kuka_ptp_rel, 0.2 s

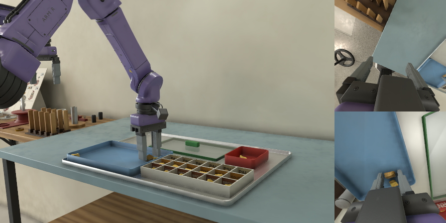R joints 148 17 -21 110 6 -40 -73, 431 -430 28, 0 0 -100, 86 -51 0, 40. L joints 136 -9 28 57 16 -96 57, 586 38 230, 0 0 -100, 0 -100 0, 94. Torso joints 684. Base. Camera -494 -815 327, 93 33 -17, 33 -94 -3

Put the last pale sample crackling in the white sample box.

R: PTP_REL {A1 -0.60, A2 0.24, A3 0.24, A4 -0.36, A5 -0.12, A6 0.06, A7 -0.06}
R: GRIP(38.4)
L: PTP_REL {A1 -0.21, A2 -0.15, A3 0.00, A4 -0.35, A5 0.07, A6 -0.20, A7 0.11}
